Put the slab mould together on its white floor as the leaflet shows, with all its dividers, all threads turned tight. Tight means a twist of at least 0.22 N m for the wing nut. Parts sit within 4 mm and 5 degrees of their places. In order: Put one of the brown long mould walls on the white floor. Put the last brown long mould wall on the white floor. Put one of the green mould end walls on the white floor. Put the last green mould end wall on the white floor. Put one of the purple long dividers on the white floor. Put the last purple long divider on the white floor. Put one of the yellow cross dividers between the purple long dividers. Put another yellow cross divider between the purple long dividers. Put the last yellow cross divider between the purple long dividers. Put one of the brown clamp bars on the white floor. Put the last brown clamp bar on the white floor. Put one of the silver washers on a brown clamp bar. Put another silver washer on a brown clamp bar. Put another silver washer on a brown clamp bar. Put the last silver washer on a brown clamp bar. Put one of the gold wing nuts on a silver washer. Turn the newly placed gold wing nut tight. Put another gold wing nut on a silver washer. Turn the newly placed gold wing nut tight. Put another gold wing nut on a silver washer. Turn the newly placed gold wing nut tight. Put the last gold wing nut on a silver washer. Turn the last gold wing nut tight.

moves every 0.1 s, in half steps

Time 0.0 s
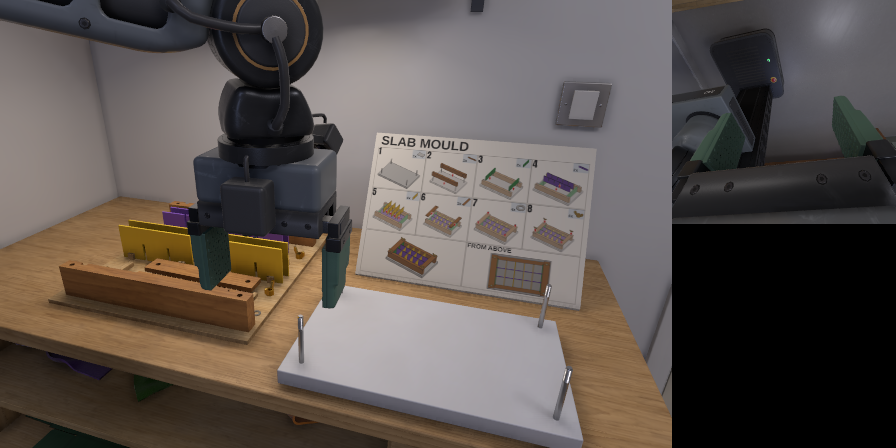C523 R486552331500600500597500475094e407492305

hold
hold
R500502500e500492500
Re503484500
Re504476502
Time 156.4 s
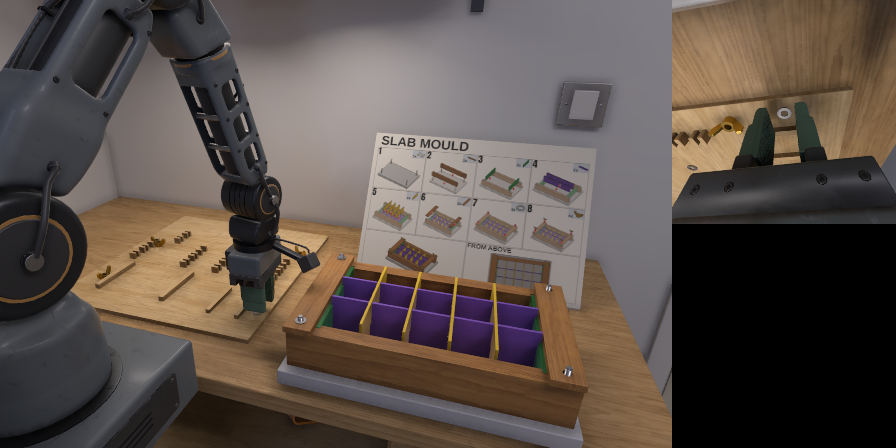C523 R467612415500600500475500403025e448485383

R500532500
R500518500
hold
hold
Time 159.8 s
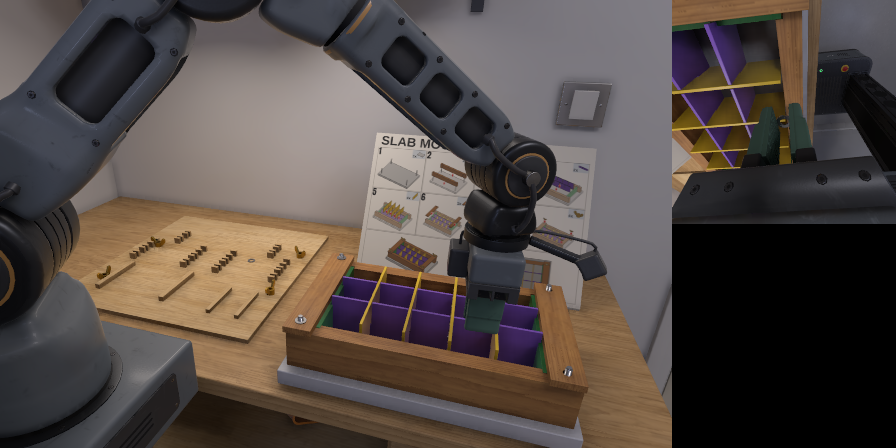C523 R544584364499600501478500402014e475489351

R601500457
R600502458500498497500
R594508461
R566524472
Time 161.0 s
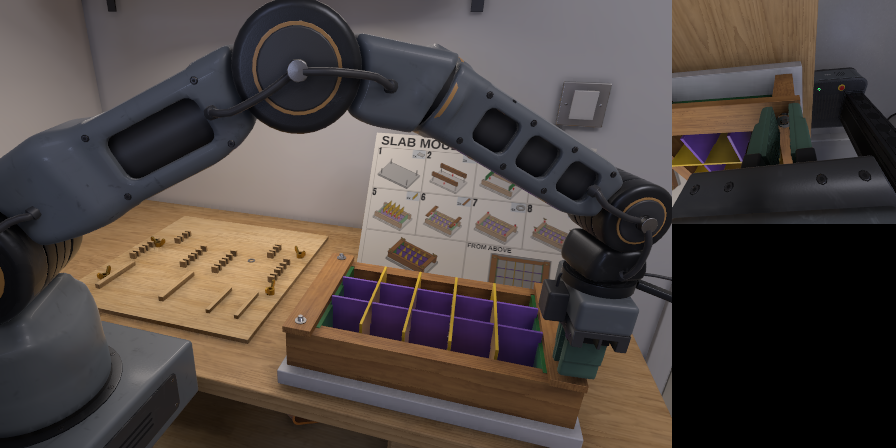C523 R569591354500600501479501402014e491508347

R499518501
R500516500
hold
hold
R500502500500502500511
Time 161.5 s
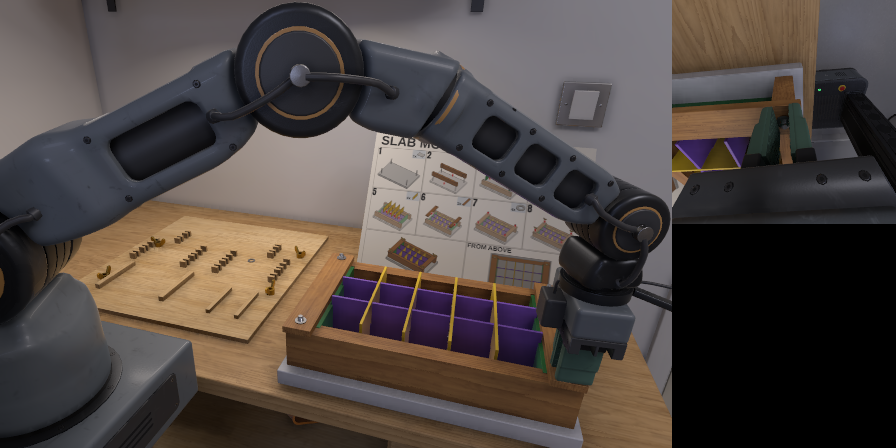C523 R569593354500600501479501402014e492509347

hold
R500502500500500500500
hold
hold
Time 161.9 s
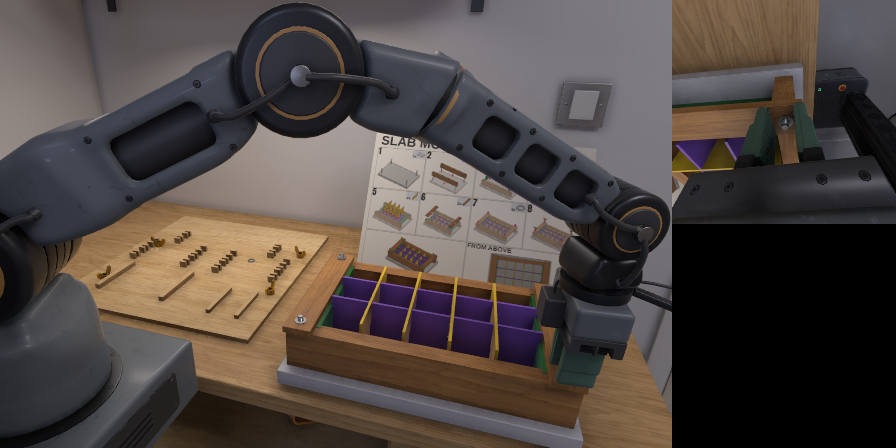C523 R569593354500600501478501402025e492509347

hold
R497488503
R491464508
R473450524
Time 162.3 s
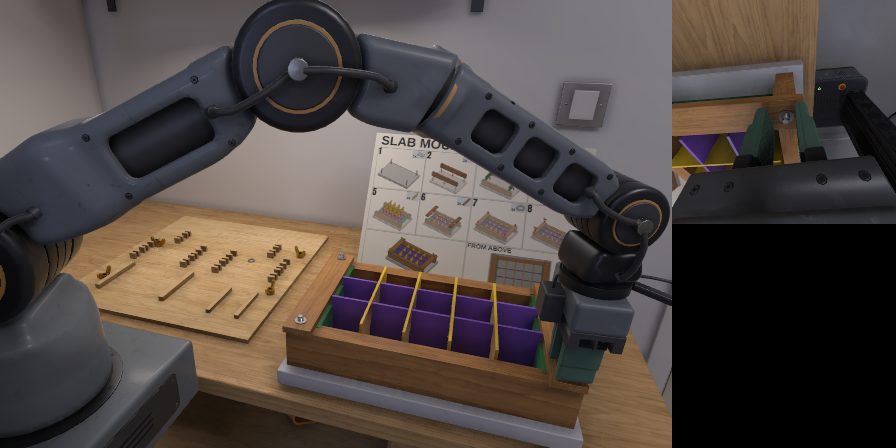C523 R568592354500600501478501402025e491507347

R447456548
R427474569
R421488577
R417494578
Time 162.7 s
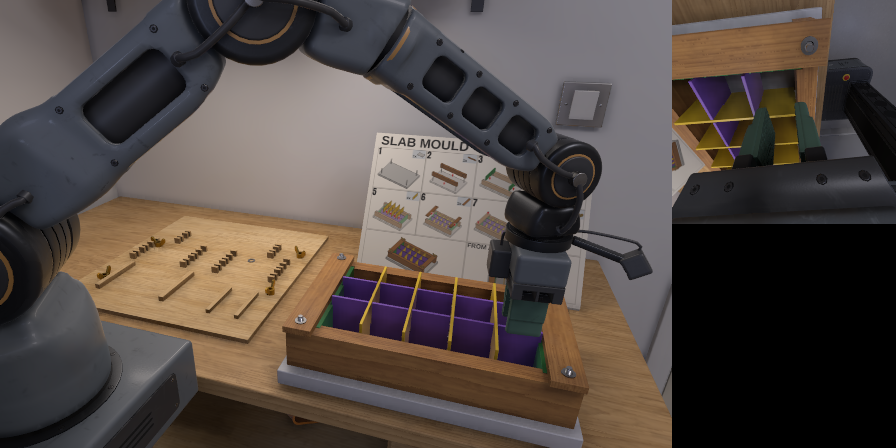C523 R554584367500600501478501402025e481495352

R418494577
R417494578
R417496578
R418496577500502503500
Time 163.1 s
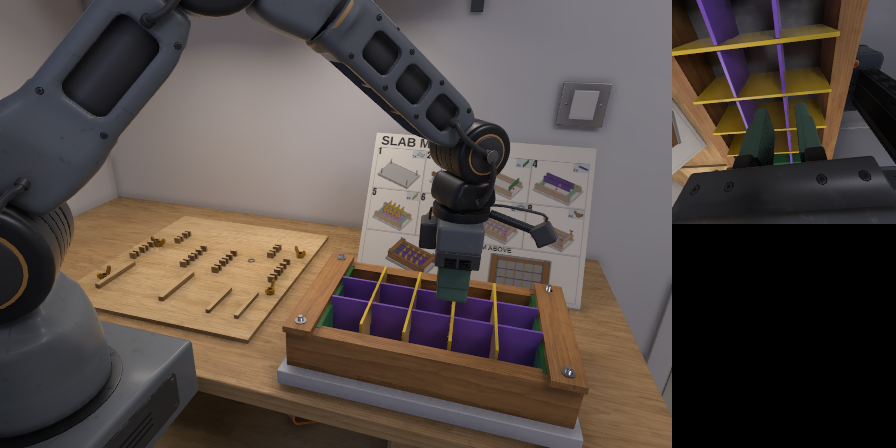C523 R537583383500600500478500402025e470487359

R418494577
R417494578
R418496577
R418496577
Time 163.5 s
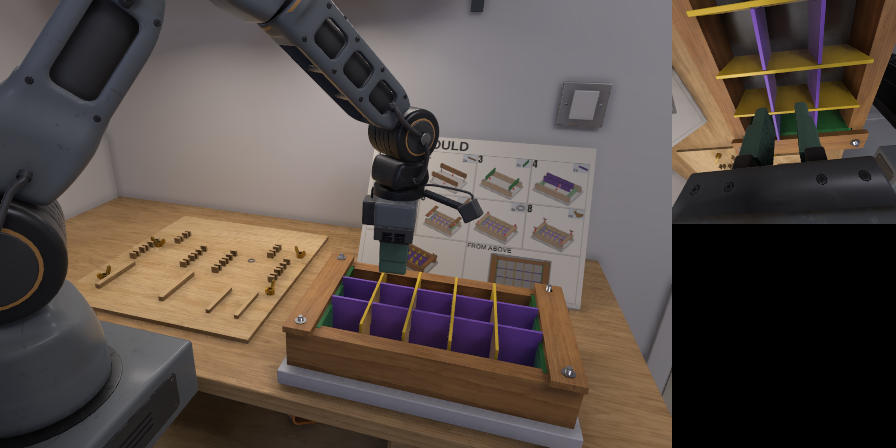C523 R521582397500600500478500403025e461482364

R421494577
R429496570
R442496555
R462498535
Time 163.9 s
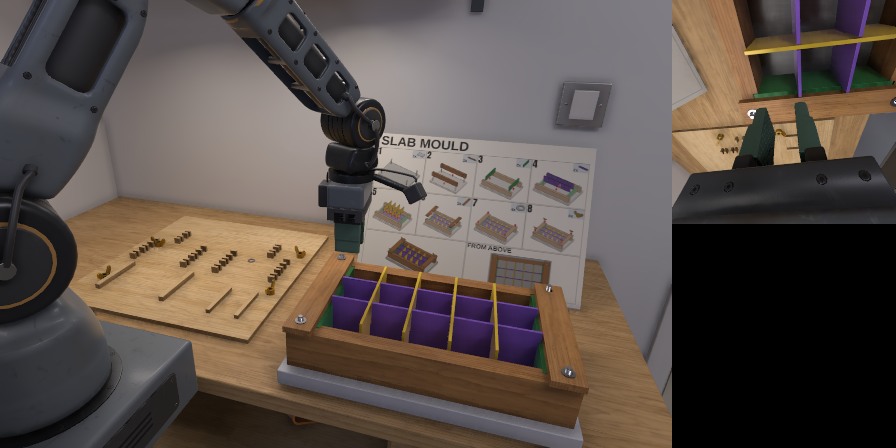C523 R505581412500600500478500403025e454480369

R484498515
hold
hold
hold
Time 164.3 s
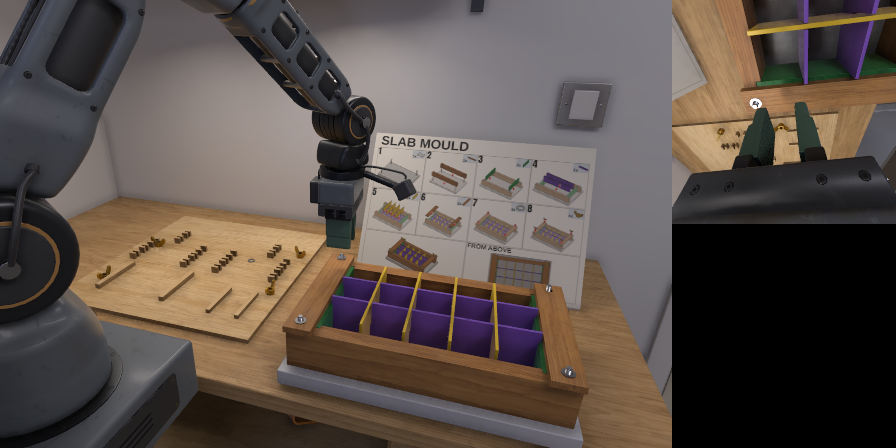C523 R502581415499600500478500403025e453480369

B499500503
B496500511
R500500500 B491500524
B486500539
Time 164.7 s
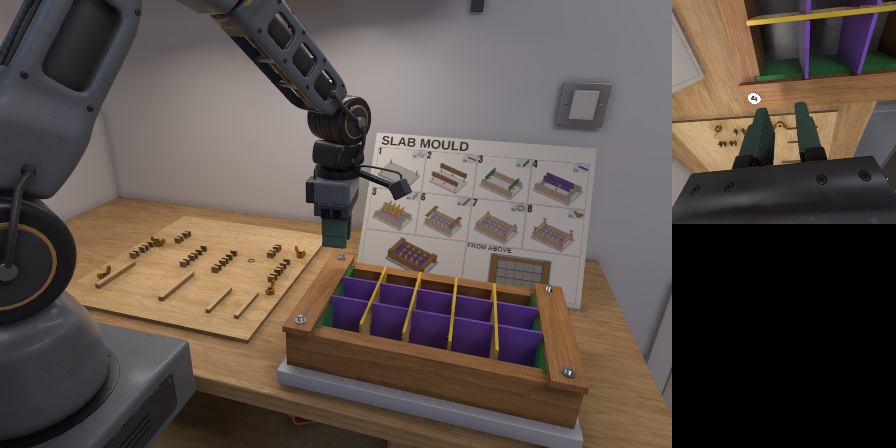C523 R499581416499600500480500402025e452480369

R497500500 B483499550
R499500501 B479499560
R499500501 B476498567
B473498573
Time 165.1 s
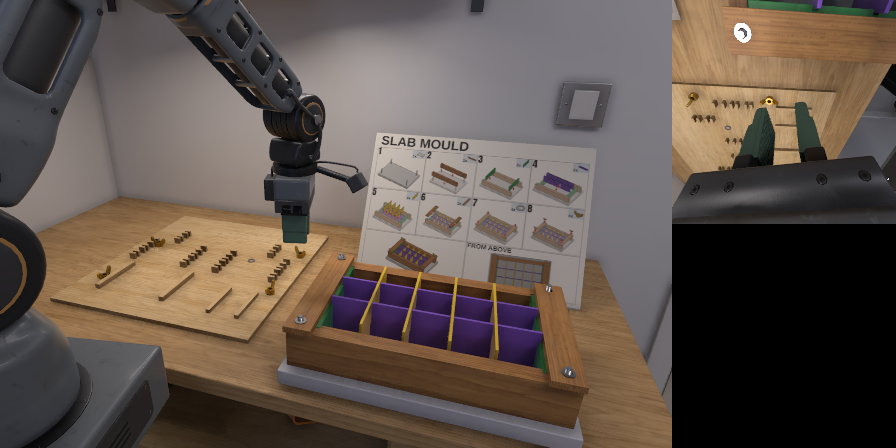C523 R481581420499600500497500400025e442480365

B472498578
B472498577
R500500500 B472498578
B473498575
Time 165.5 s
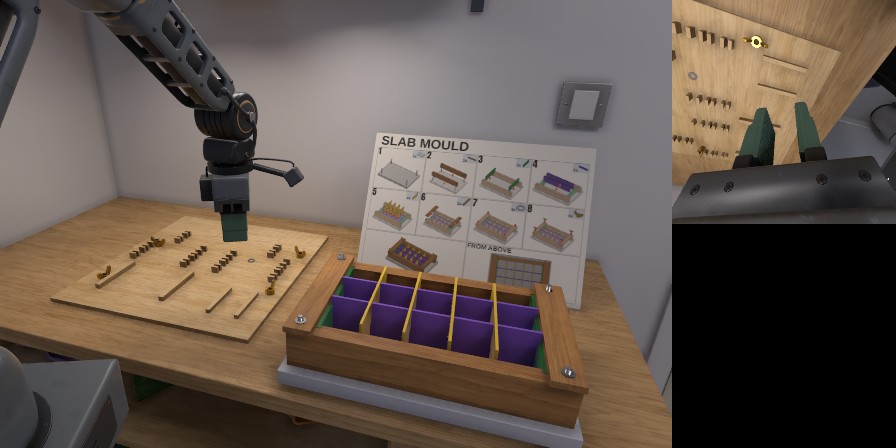C523 R455581420499600500520500402025e430480358

B474498571
B476498564
B480499554
R501500501 B484499544
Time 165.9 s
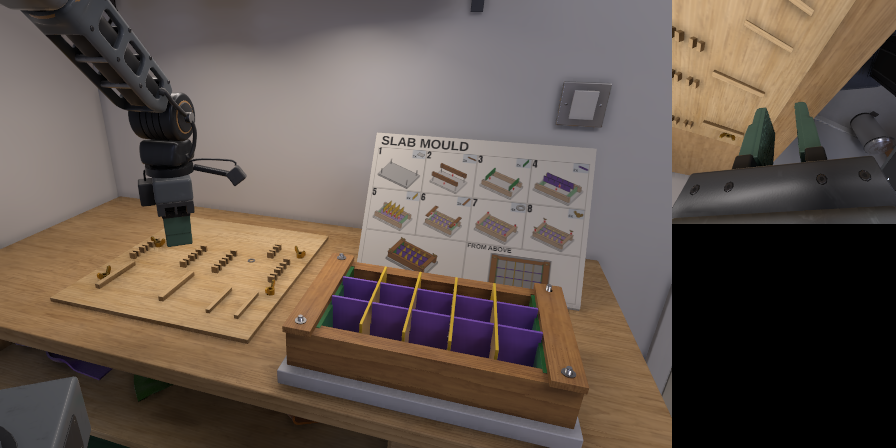C523 R434581415499600500538500408025e422480350

B488499532
R501500501 B493499520
B496499506
R501502501500502500500 B493500491
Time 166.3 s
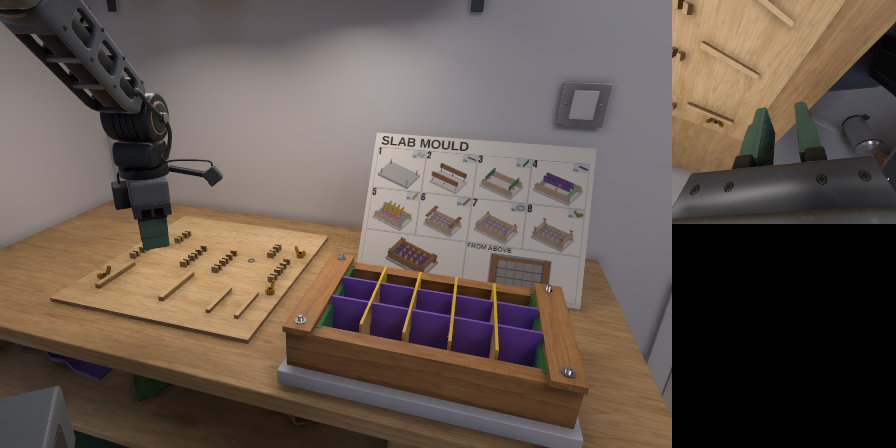C523 R428581413499600500544500410025e420480347

R503500500 B483500474
R504498496 B471501456
R504498496 B462502442
B456502431
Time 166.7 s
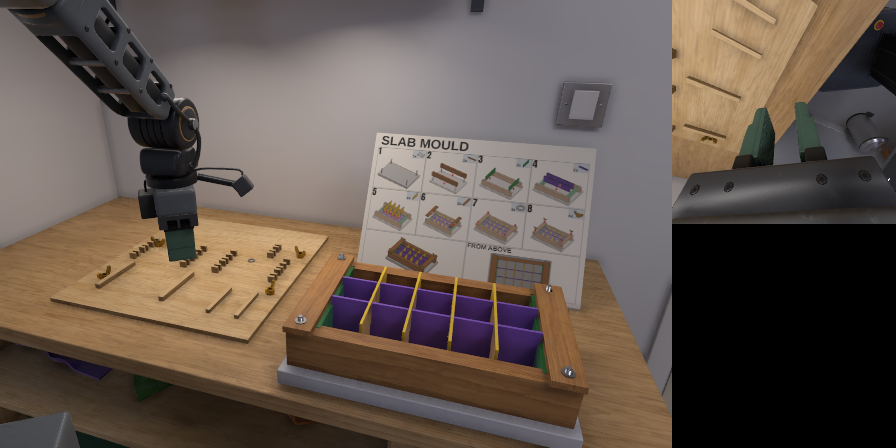C523 R445581401499600500534500406025e429480336

R501500499 B452503428
B452503427
B455503431
B462502443
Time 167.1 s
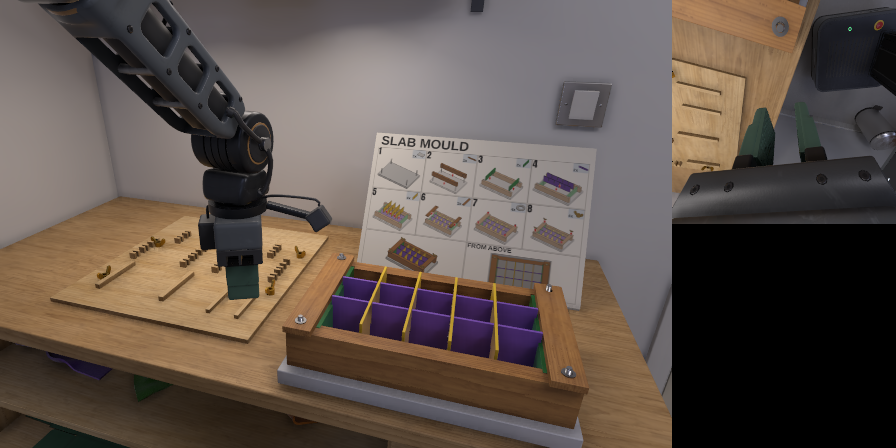C523 R473581374499600500514500401025e444480314

B471502456
R499500501 B482501473
R498500504 B494501489
R497500506 B508501495
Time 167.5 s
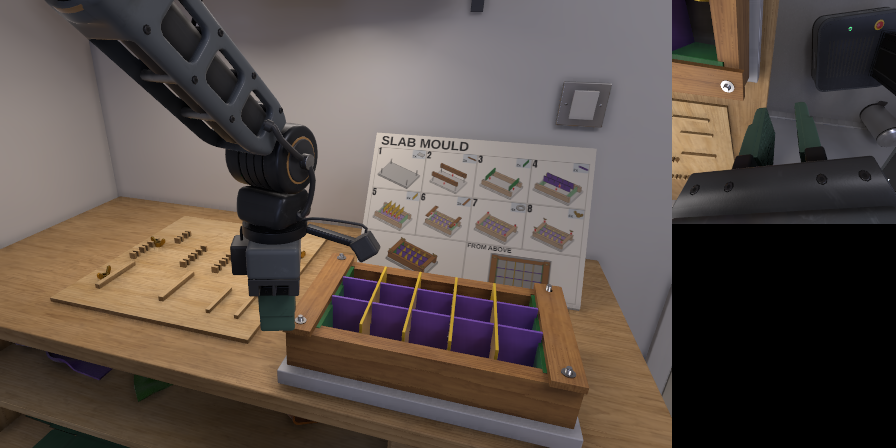C523 R483581361499600500505500400025e449480304

B522500489
B535500477
B546499468
R501502501 B555499462
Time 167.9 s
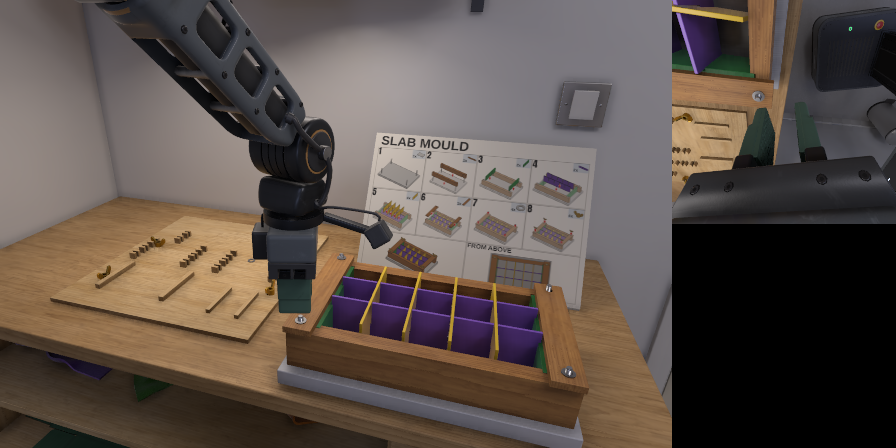C523 R487581370499600500501500400025e452480316

B562498457
B564498456
B563498457
B559498461
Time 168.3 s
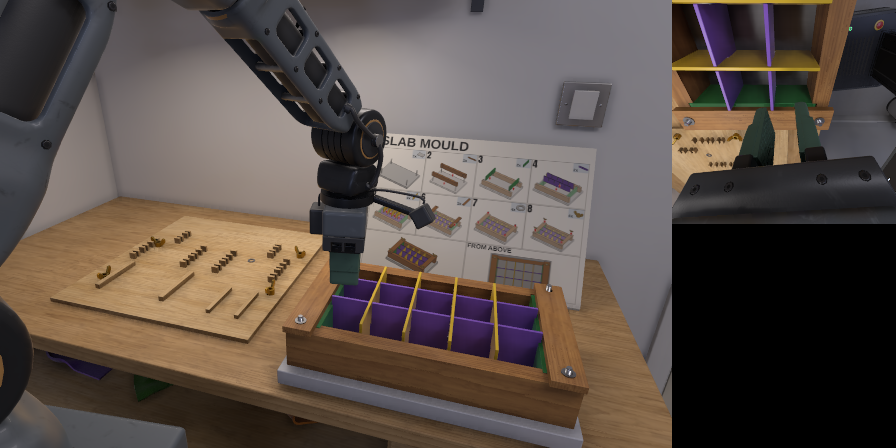C523 R505581390499600500487500401025e461480339

B554498463
B544499470
B533499479
B520500488
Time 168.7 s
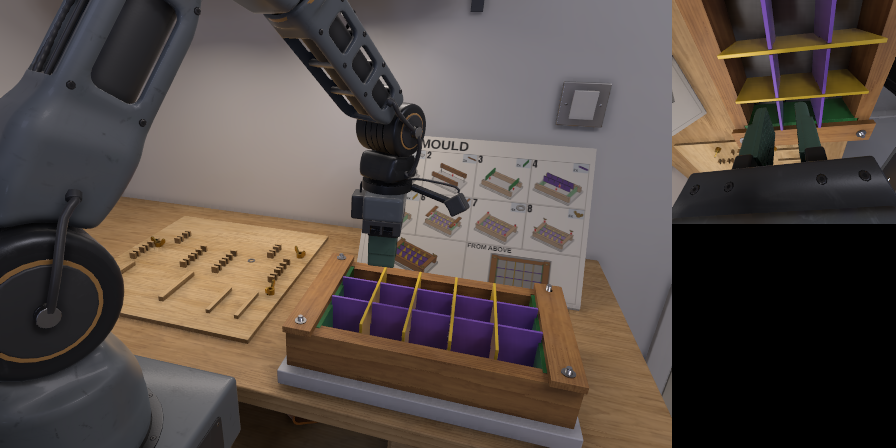C523 R518581401499600500478500402025e470480355

hold
R497498497
hold
hold
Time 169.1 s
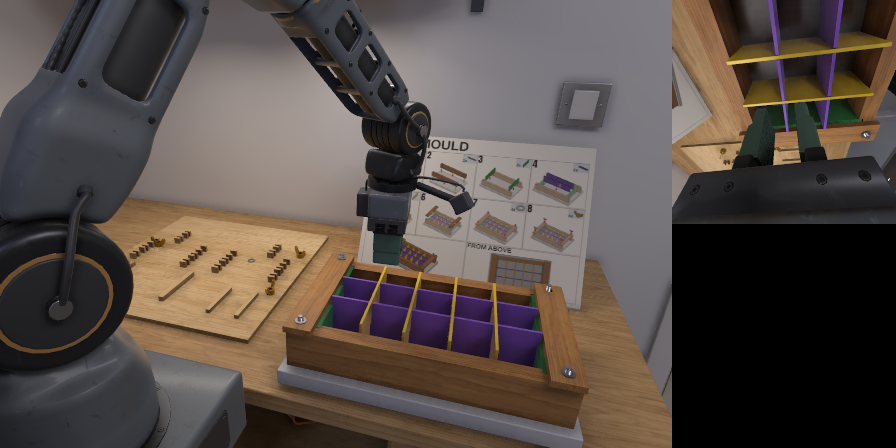C523 R519581402499600500477500403025e471480356

hold
hold
R482504516500500500503
R463510536
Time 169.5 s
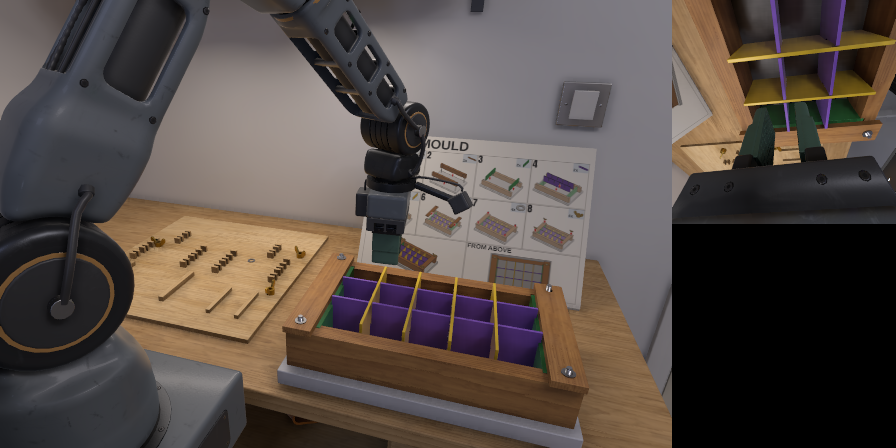C523 R518581403499600500477500403025e471480357

R442516555
R430518566
R423520573500502500500
R420520575
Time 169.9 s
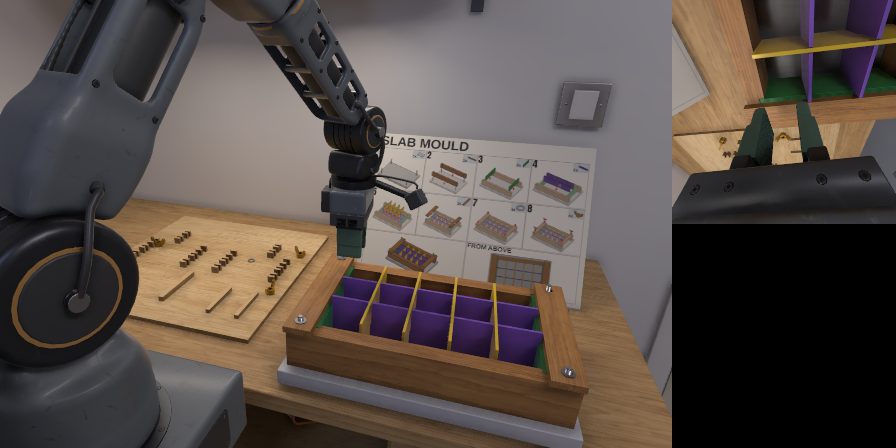C523 R506584414499600500477500403028e466482363

R420520575
R420520575
R420520575
R421520574
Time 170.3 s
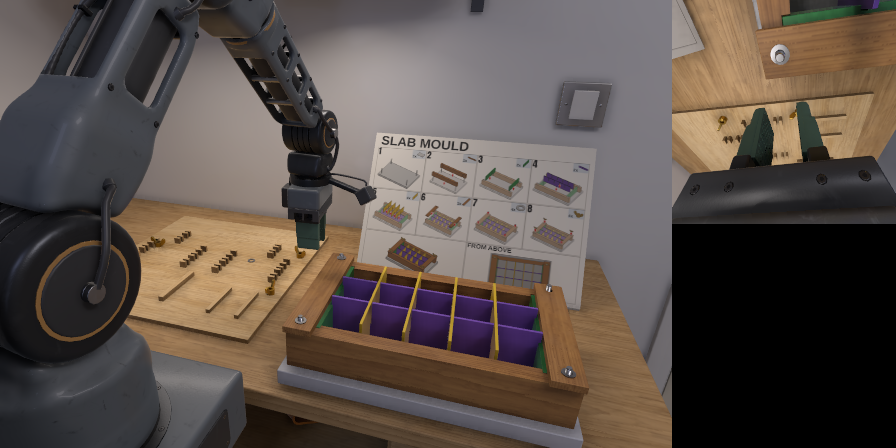C523 R487589432500600500477500403028e461486373

R421520574503502500500
R421520574
R421520574
R420522575
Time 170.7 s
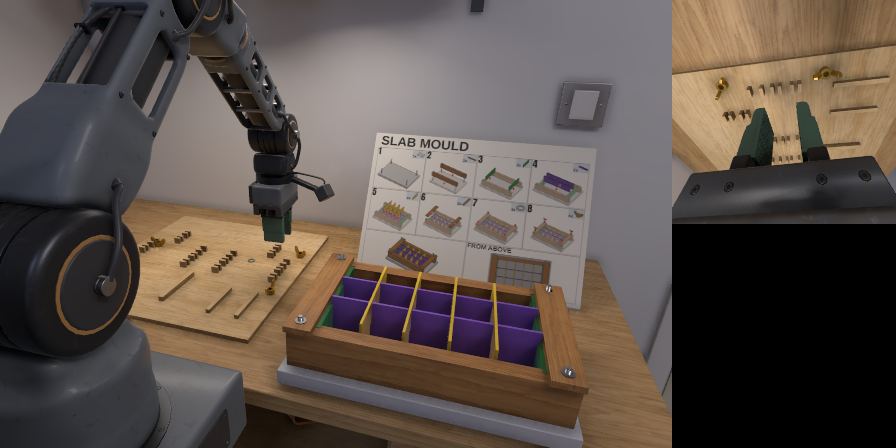C523 R471593448500600500476500403028e454493383

R423524573500502500500
R430526566
R452538546
R475546526
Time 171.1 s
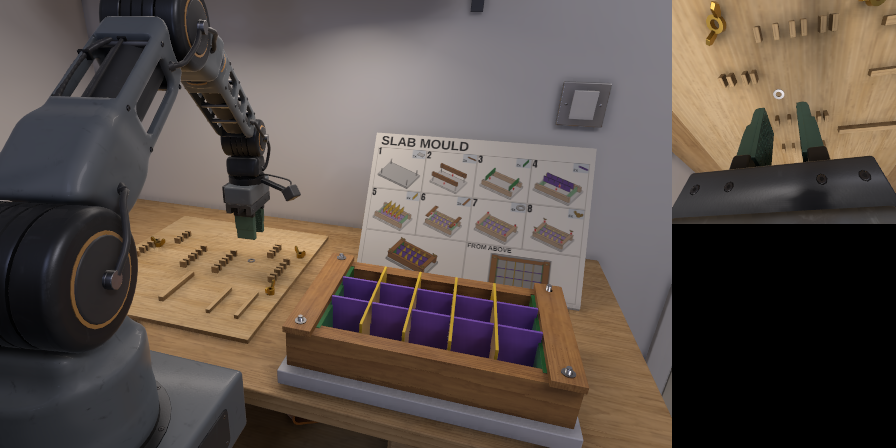C523 R457598460500600500475500403028e448503392

R491532511
R498510504
hold
hold
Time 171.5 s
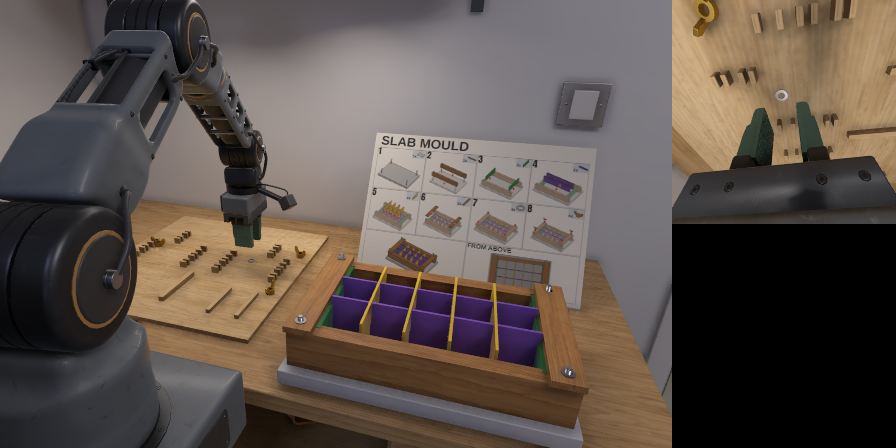C523 R455604463500600500475500403028e448506394

hold
hold
hold
R501500499
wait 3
R501514501
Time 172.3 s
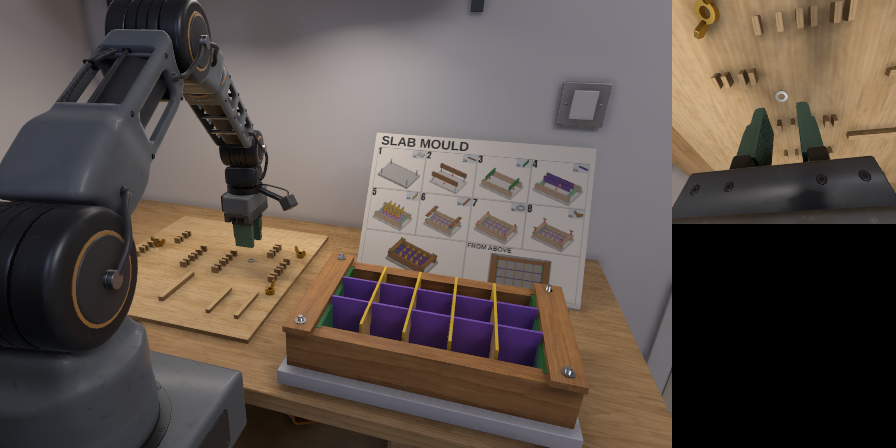C523 R455604463500600500475500403028e448505394

R503528503
R503538503
R503538503500502500500
R501536501
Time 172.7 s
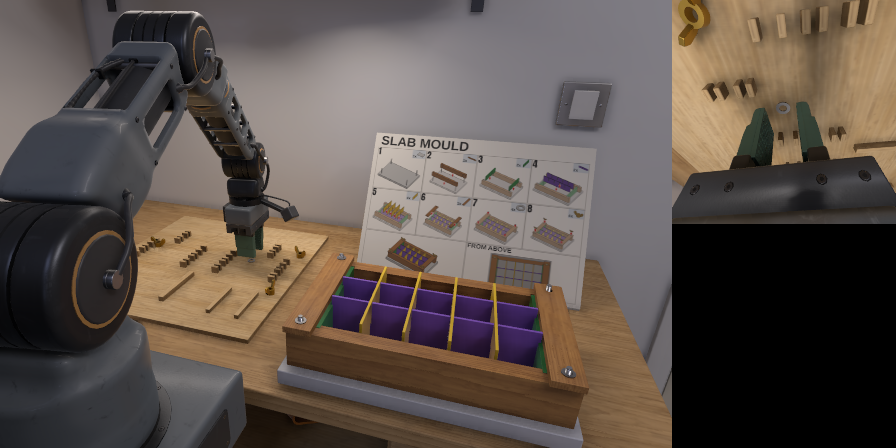C523 R456610463500600500474500403028e448510396

R500532500
R500518500
R500506500
hold
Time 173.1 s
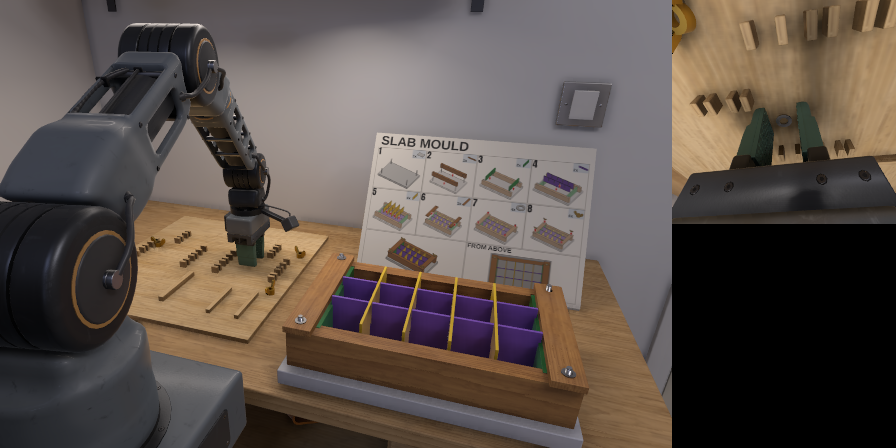C523 R456615463500600500474500403028e449513398

R500500500500500500472
hold
hold
hold
hold
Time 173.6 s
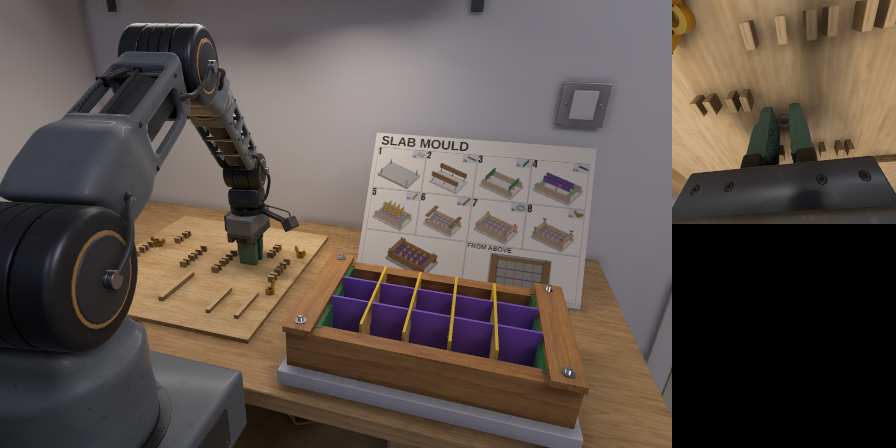C523 R456615463500600500474500403014e449513398

hold
R501496499
R512478495
R526462487
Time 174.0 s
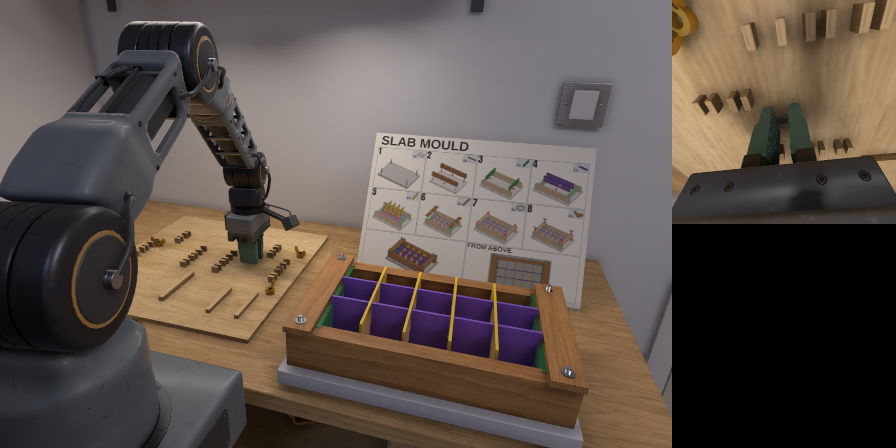C523 R457613463500600500474500403014e449511397

R554462473
R580472460
R596478454
R597480452
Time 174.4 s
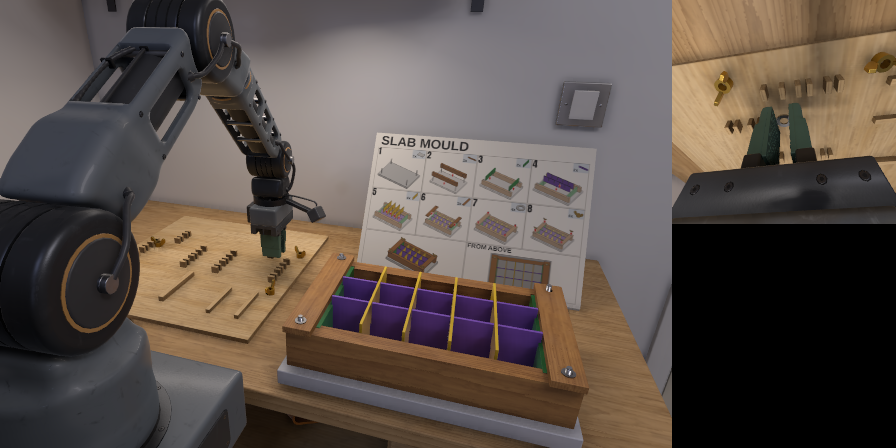C523 R472607455500600501474500403014e456504391

R596480451
R596480451
R599480451
R597480452
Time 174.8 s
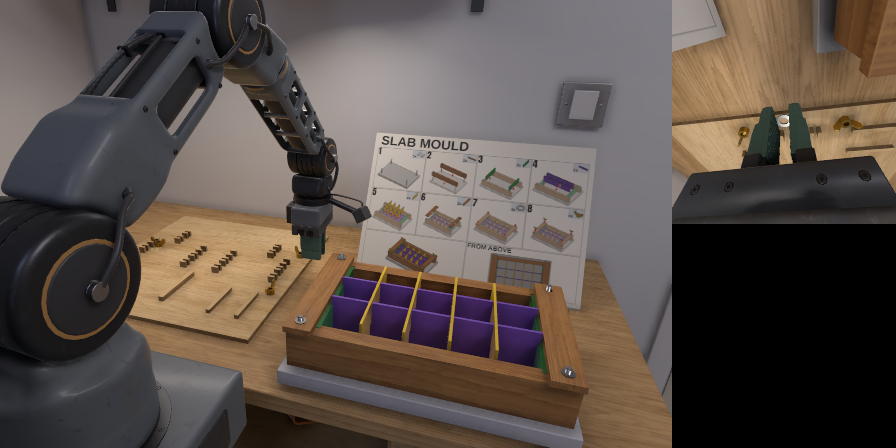C523 R490603446500600501474500403014e466500385

R596480451
R596480451
R597480452
R596478454
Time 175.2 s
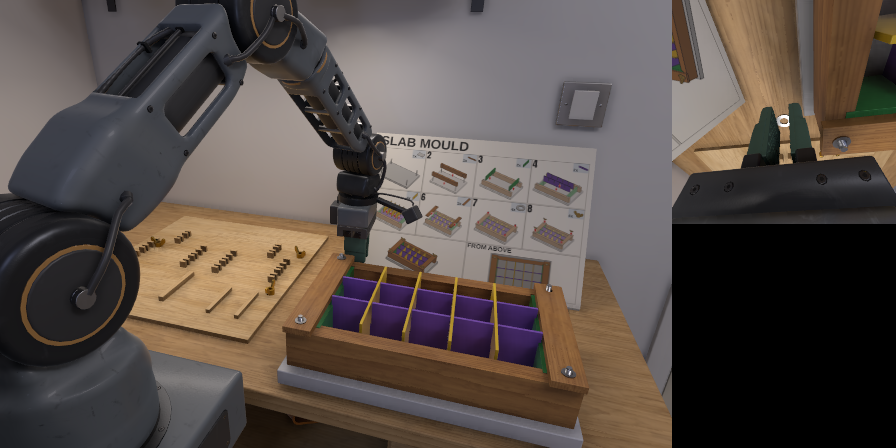C523 R512598435500600500474500403014e475498379

R596480454
R596480451
R597480452500502500500
R596480454
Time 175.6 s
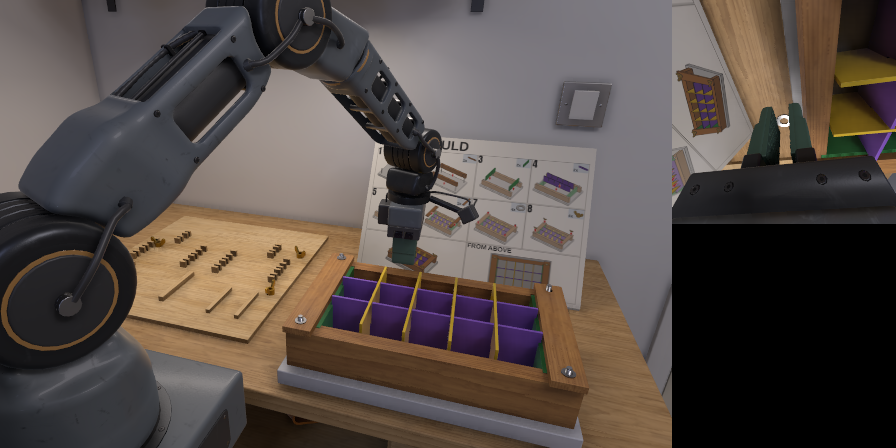C523 R533594425500600501474501404014e484499373

R597480452
R594480452
R594480452
R596480454
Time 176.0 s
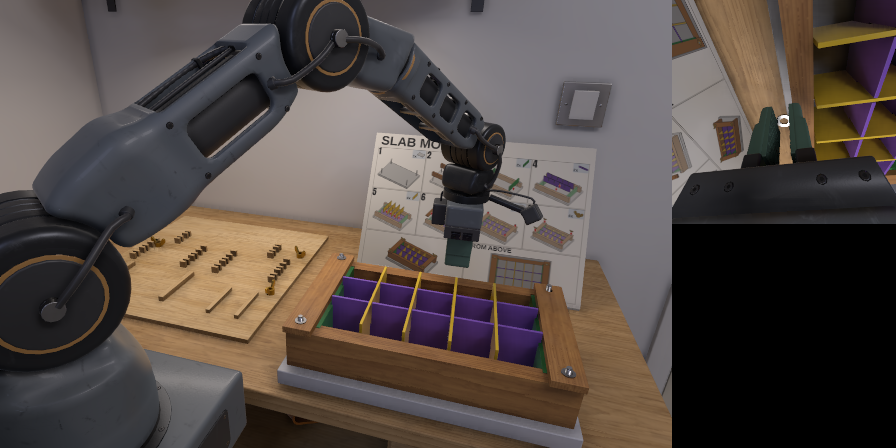C523 R553589415499600501473501404014e493504368

R597480452
R596482451
R594484452
R588490458
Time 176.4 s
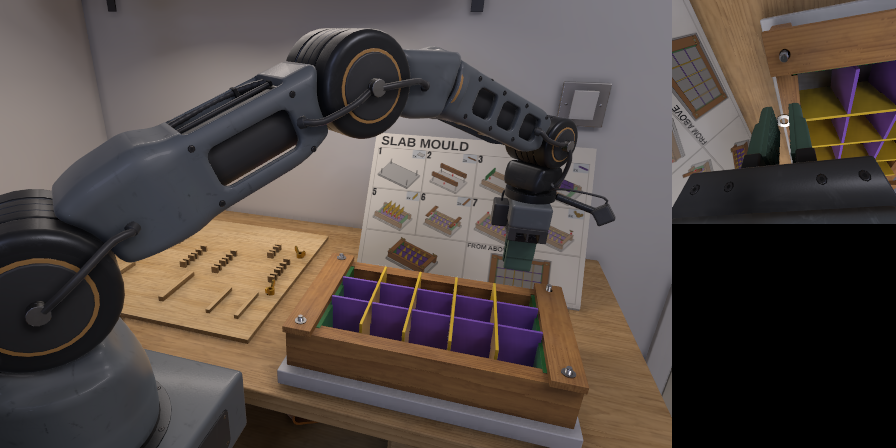C523 R573585405499600501473500404014e503515364

R564512469
R538532482
R516528494
hold
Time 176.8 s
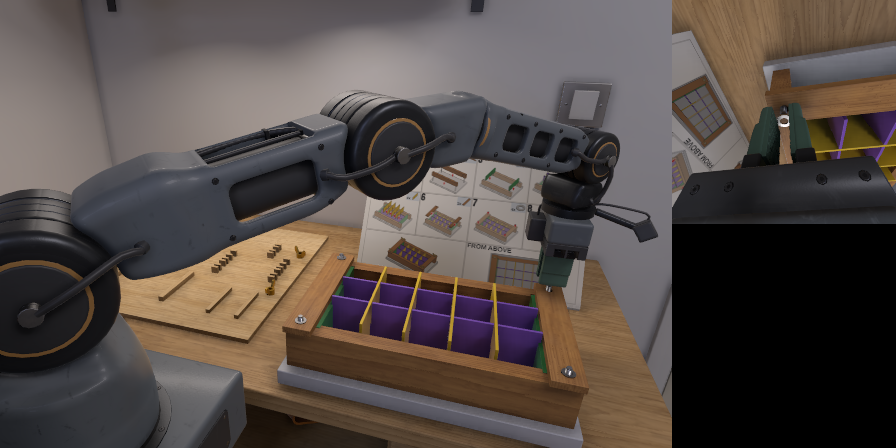C523 R583589400499600501473500404014e509528362

hold
hold
hold
R500506500
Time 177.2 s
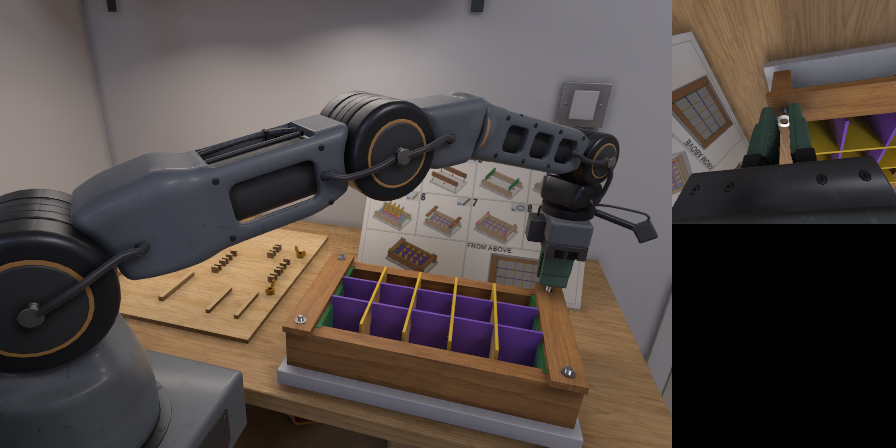C523 R583589401500600501473501404014e509528362

R500514500
R500518500
R500516500
R500510500
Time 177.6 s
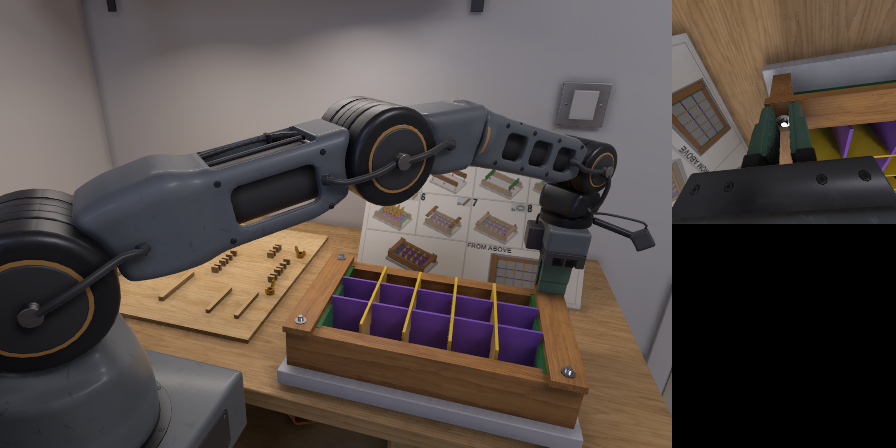C523 R583593401500600501473500404014e509530362

hold
hold
R500500500500500500511
hold
hold
